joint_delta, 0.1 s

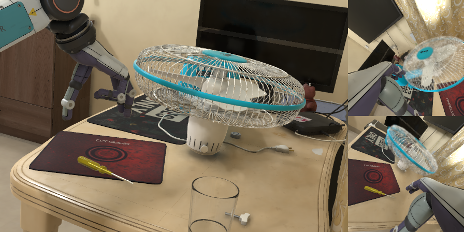R joints 11 64 13 121 69 -82 12, 462 -369 171, -4 2 -100, 97 23 -3, 93, tips 15 -10 122, 24 103 119, 6 105 123, -9 32 79, -18 33 71. L joints 121 12 -88 81 -104 87 -110, 604 -63 382, 0 0 -100, -100 0 0, 93, tips 15 10 122, 21 -103 119, 4 -105 123, -13 -106 119, -28 -102 98. Torso joints 289. Camera 267 -1095 402, 41 86 -29, 91 -40 12

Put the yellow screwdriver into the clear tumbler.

R538479394500462550492500t500500500i500500500m499500500r500500499l501500500 L498500499501499499500500 T501
